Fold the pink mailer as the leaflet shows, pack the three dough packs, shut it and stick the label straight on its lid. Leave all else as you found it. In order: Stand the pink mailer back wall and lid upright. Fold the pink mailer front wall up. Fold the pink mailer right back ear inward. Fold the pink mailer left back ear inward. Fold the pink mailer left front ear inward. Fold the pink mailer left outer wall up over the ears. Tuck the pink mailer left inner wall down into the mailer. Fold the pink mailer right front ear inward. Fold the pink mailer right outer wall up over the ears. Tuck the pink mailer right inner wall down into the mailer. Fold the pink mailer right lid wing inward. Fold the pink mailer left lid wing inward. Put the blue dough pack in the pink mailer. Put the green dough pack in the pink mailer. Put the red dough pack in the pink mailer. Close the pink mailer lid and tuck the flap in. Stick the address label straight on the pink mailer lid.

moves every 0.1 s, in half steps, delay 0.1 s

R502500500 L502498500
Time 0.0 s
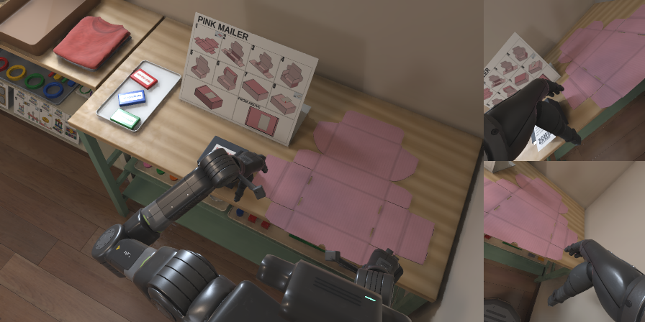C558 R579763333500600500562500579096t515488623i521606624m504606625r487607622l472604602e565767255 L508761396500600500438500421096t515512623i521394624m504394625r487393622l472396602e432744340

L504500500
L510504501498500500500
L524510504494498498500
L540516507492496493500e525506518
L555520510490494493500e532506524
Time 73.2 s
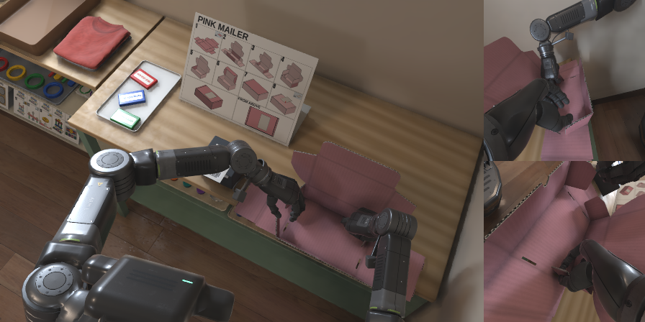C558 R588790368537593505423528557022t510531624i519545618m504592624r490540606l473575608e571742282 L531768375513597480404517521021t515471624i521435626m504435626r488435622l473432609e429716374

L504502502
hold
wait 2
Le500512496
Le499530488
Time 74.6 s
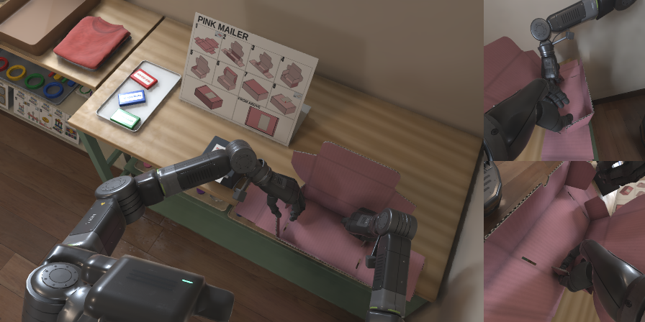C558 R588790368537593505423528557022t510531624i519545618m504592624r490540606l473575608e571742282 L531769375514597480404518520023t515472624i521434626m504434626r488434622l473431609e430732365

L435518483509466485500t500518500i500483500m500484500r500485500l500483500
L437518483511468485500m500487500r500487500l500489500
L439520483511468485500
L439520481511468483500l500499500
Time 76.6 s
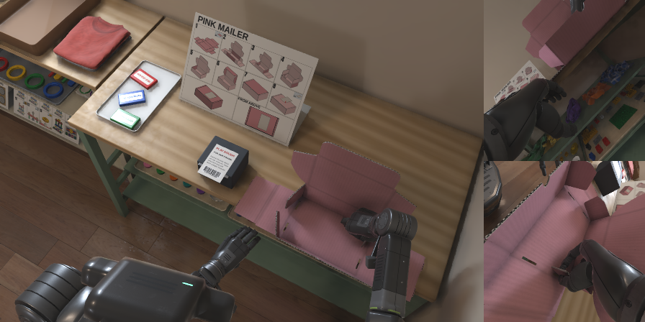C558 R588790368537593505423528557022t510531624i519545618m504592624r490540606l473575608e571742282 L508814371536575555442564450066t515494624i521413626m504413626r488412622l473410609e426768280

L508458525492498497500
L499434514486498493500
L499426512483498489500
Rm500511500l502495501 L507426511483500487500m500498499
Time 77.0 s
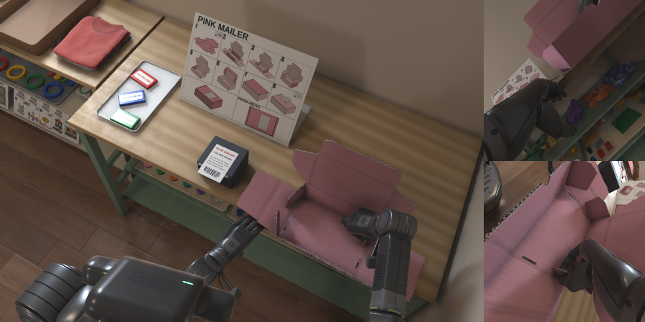C558 R588789368537593505423528557022t510531624i519545618m504592624r490540605l472576608e571742282 L510807377537578551444563446065t515494624i521413626m504414626r488412622l473410609e425769286

Rm500515499l503496502 L514428507489504489500
Ri500496498m501515499 L520430503492506493500
Ri501494496m503515499 L524432500494504494500i500498499
Ri501492495m505514499l499501499 L520448499496502496500
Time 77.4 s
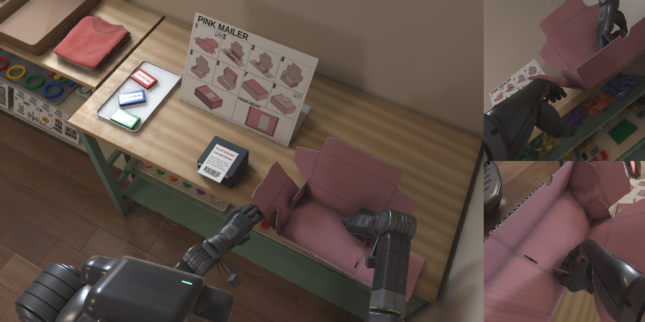C558 R589790368538592504423529558023t510531624i519545618m502594623r490540605l473573610e571742282 L512792378544579544447562442065t515494624i521415626m504413625r488412622l473410609e420769292

Rm507513499 L512474499i500497499
hold
Li500498500
hold
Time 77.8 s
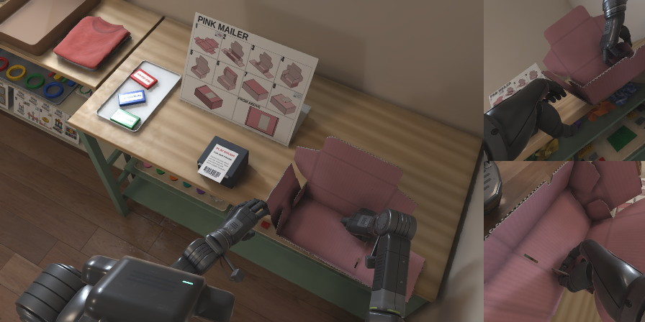C558 R589790368538592504424529558024t510530624i519543616m504595621r490540604l472574609e571742282 L515785377546578542448562441066t515494624i521413625m504412625r488412622l473410609e421769293

Li501498500e487500515
Le476498530
Le469498540
Le469496542
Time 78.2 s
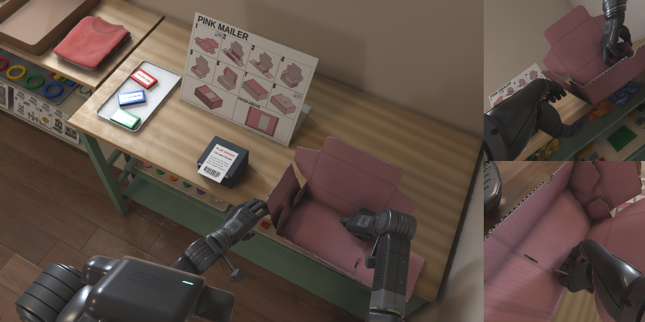C558 R589790368538592504424529558024t510530624i519543616m505596621r490540604l472574609e571742282 L515785377546578542448562441067t515494624i521412625m504412625r488412622l473410609e419769296

Le469496544
Li500501500e468492548
L504498500e474492546
R503530490494498502500 L512484495498498502500e494496530
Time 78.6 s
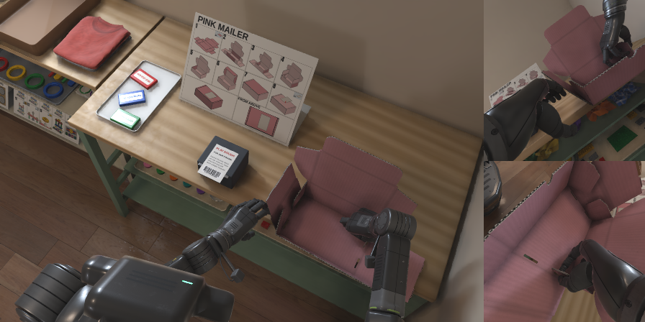C558 R589790368538592504424529558024t510530624i519543616m505596621r490539604l472574609e571742282 L515785377546578542448562441067t515494624i521412625m504412625r488412622l473410609e412768304

R505530490496498504500 L523470490e513500511
R505532490496498506500 L529460486500496500500e521502510
R505532490496498506500 L529460486500496500500e519500519
L527462486500496500500e516498525
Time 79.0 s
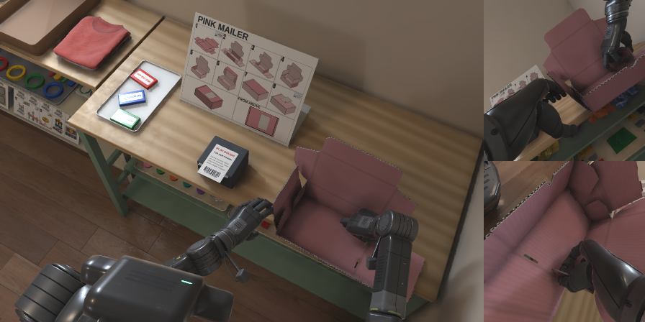C558 R589790368536593506423526558024t510530624i519542616m505596621r490539604l472574609e571742281 L518780376545579543449562440066t515494624i521413625m504412625r488412622l473410609e413768308

L529464488500496500500e518496527
L533470490502494500500e524498522
L536478495508494497500e529500516
L542490501516494495500e529502508
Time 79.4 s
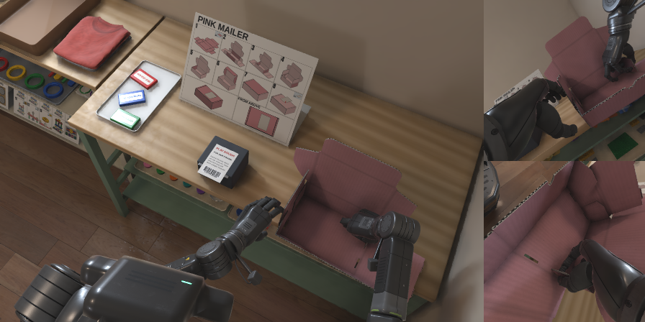C558 R589790368535593507422525558024t510529624i519541616m505596621r490539604l472574609e571743281 L523773373543578545452562438066t515494624i521413625m504412625r488412622l473410609e417767313

L546502505521498494500i501499501e529500510
L549508510518512499500e517492537
L545512511512520505500e508486551
L531510508506516504500t507499501
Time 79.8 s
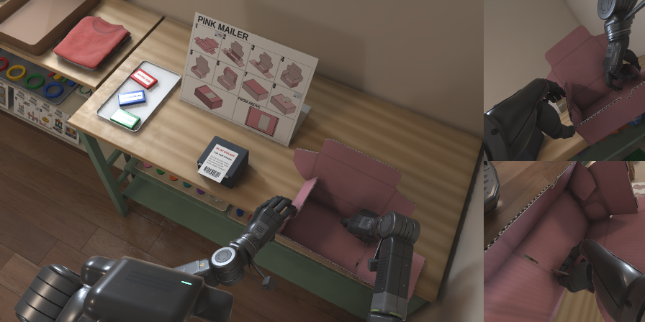C558 R589790368535593507422525558024t510529624i519541616m506596621r490539604l472574609e571743281 L531771374545571554454571447066t509494624i521413626m504412625r488412622l473410609e422767317

R503530492 Lt510499501
Lt509493501i501499499m500501500r500504500l500504500
Lt508489501i500501499m500502500
Li500501500
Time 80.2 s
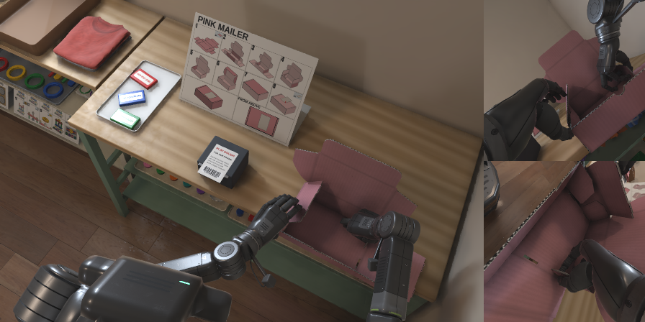C558 R589790368535593507422525558024t510529624i519541616m506595621r490539604l472574609e571743281 L534772375547570553449571452069t507497623i521412626m504412625r488413622l473412609e422765322

L508504501498502500500
L504502502493504512500t508496502i501498501m500496501r500495500l500495499
L498498504486508523500t508506502i501492501m500489501r500488500l500490497
L494496504484512531500t507512501i501490500m500486500r500486499l500488496
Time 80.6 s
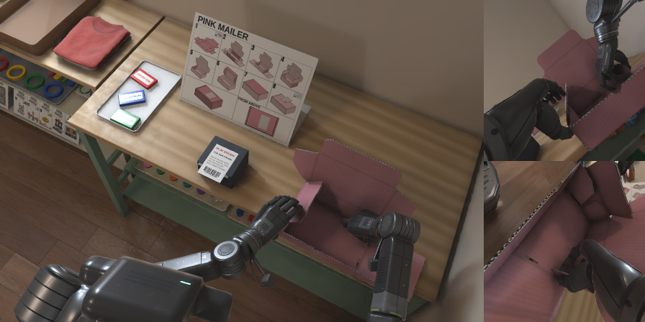C558 R589790368535593507422525558024t510529624i519541616m506595621r490539604l472574609e571743281 L534772375545573552446569451068t508495624i520410626m504413625r488415622l473413609e422765324

L488498497484510529500t505512500r500488499
R503530492492500501500 L483502481491504515500t503508499i502494499
L486506469496496502500t501502500i502496499r500497500
L496506472494484494500l500499500
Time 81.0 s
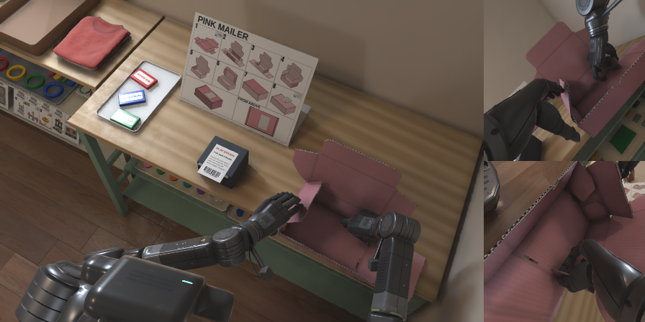C558 R589790368535593507422525558024t510529624i519541616m506595621r490539603l472574609e571743281 L531772373535584542433554449094t515508624i520398625m504400625r488399621l473401605e421760334

L509504485491476489500e530522452
L516504495491472489500i502502501l499498499e542518453
L516504497491474491500i502503501e543514457
R503530492 L512504499494482496500i502503501
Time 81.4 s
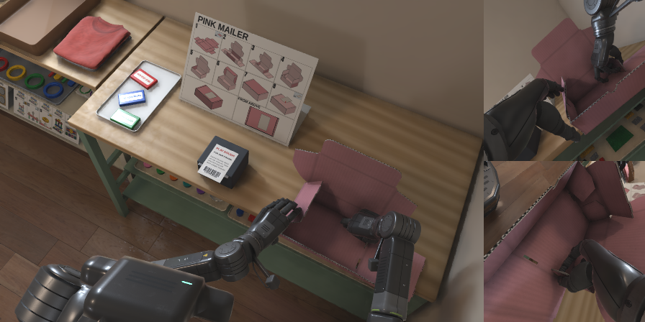C558 R589790368535593507422524558024t510529624i519541616m506595621r490539603l472574609e571743281 L531772369534583544445556437095t516508624i521396625m504399625r487398621l473400605e425765325

Li502503501
Ll500498499
hold
L504504506500502500500t499497500i500504500m500504500r500504500l500504502
